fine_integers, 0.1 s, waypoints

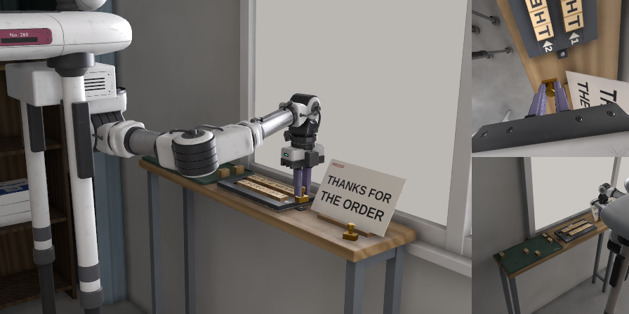R 652 -317 74, 0 0 -100, 100 -4 0, 16. Base. Camera -407 -1441 564, 58 77 -25, 80 -60 0
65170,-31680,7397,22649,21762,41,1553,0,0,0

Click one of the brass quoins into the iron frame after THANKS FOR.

67260,-22101,7657,22650,21739,61,0,-15,-4,-1
